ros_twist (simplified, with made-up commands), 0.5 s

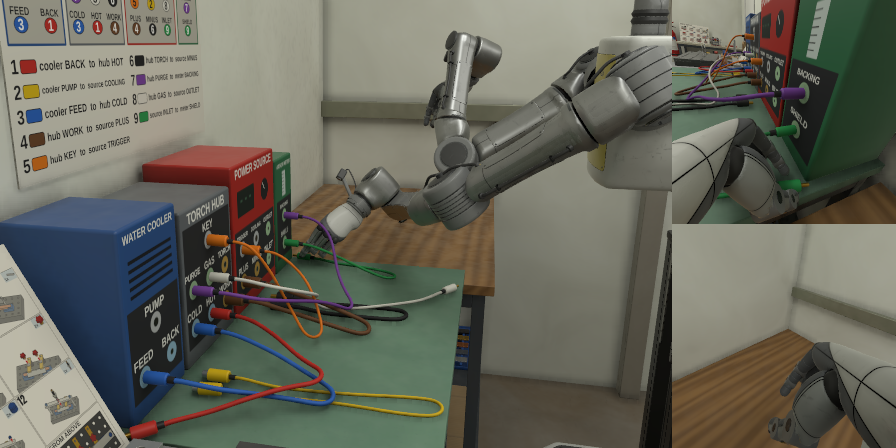R 505 -443 292, 37 21 -91, 43 -90 -3, 18, tips 15 27 134, 16 75 136, 7 47 80, -11 43 71. L 747 -33 25, 66 -7 -75, -8 -100 3, 10, tips 16 -32 134, 16 -70 136, 7 -47 80, -11 -43 71. Base. Camera 330 1410 507, 22 -94 -27, -97 -23 0

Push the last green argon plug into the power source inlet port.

right_twist: {linear: {x: 0.000, y: 0.000, z: 0.000}, angular: {x: 0.00, y: 0.00, z: 0.00}}
right_gripper: {position: 0.018}
right_thumb: {thumb_x: 0.000, thumb_y: 0.000, thumb_z: 0.000}
right_index: {index_x: 0.000, index_y: 0.000, index_z: 0.000}
right_middle: {middle_x: 0.000, middle_y: 0.000, middle_z: 0.000}
right_ring: {ring_x: 0.000, ring_y: 0.000, ring_z: 0.000}
left_twist: {linear: {x: 0.001, y: 0.006, z: -0.018}, angular: {x: 0.00, y: 0.00, z: 0.00}}
left_gripper: {position: 0.010}
left_thumb: {thumb_x: 0.000, thumb_y: 0.000, thumb_z: 0.000}
left_index: {index_x: 0.000, index_y: 0.000, index_z: 0.000}
left_middle: {middle_x: 0.000, middle_y: 0.000, middle_z: 0.000}
left_ring: {ring_x: 0.000, ring_y: 0.000, ring_z: 0.000}
cmd_vel: {linear: {x: 0.000, y: 0.000}, angular: {z: 0.000}}
